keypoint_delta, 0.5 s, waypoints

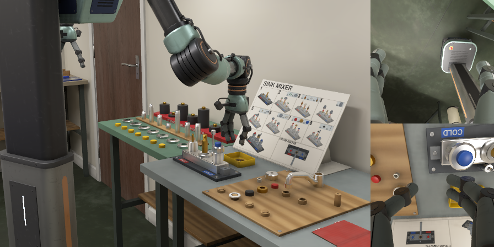R 164 407 1442, 0 100 0, -54 0 84, 41, tips 0 -29 146, 12 28 146, -12 29 147. L -475 209 1869, 0 100 0, 87 0 -50, 126, tips 0 75 145, 12 -74 147, -12 -74 147. Base. Camera 531, 0 24 97, 100 0 0

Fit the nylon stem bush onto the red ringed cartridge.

R568574427498499503503499496t500500500i500500500m500500500 L500500500 B500500500
